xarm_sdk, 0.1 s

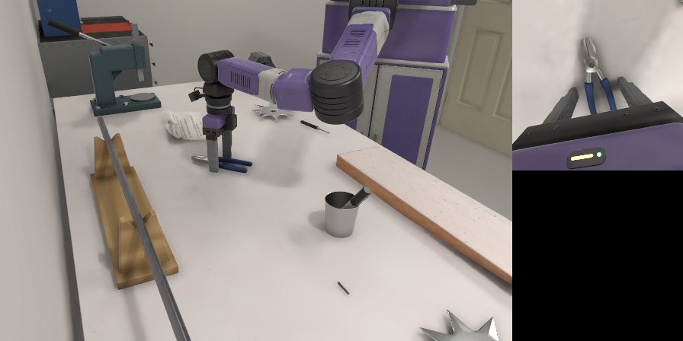R 556 -333 14, 0 0 -100, -100 -2 0, 80. Camera 1510 117 541, -83 -30 -47, -34 94 1
arm.set_servo_cartesian([555.7, -332.7, 13.8, 179.9, 0.1, -89.0])
arm.set_gripper_position(618)

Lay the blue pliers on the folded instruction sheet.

arm.set_servo_cartesian([555.4, -333.4, 13.6, 180.0, 0.0, -89.0])
arm.set_gripper_position(309)
